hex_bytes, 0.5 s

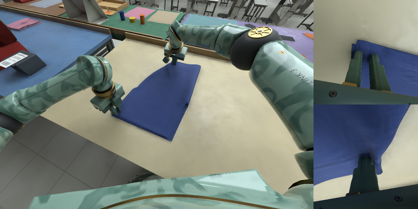R 111 399 564, 14 92 36, -92 -2 40, 0. L -176 403 226, -1 100 -5, 49 5 87, 14. Base. Head -6 57. Camera 420, 0 84 54, 100 0 0

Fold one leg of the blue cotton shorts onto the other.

8007C57FD800800800FFF800800800800800800E09800800800800800
